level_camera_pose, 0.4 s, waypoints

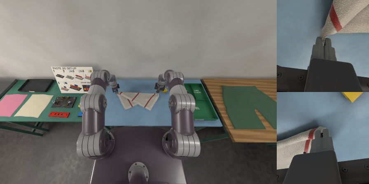R 210 812 550, 0 100 2, 97 0 -25, 3. L -233 813 552, 0 100 4, 26 4 -97, 5. Base. Head 0 56. Camera 876, 0 83 56, 100 0 0
R553703388500600502597500475003 L442703388500600504526504403005 B500500500 E500500

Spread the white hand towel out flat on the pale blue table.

R553711395500600504596501474000 L442711395500600507525507403007
